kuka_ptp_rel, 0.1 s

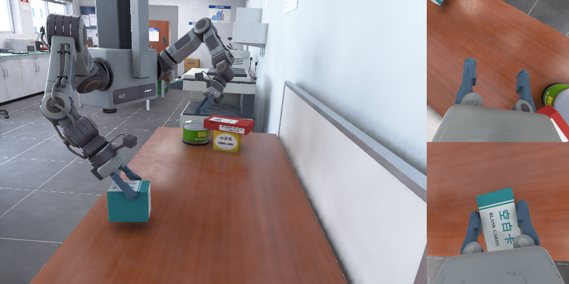R joints 139 38 -38 98 -43 -16 117, 403 -431 115, 54 32 -78, 49 -87 -1, 62. L joints 138 21 30 109 -7 -47 57, 344 47 211, -25 -59 -77, -67 68 -30, 72. Torso joints 410. Base. Camera 855 -969 470, -39 86 -32, 91 42 5

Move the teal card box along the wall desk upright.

R: PTP_REL {A1 -1.13, A2 1.46, A3 1.60, A4 -3.61, A5 2.10, A6 -0.05, A7 3.58}
R: GRIP(50.0)
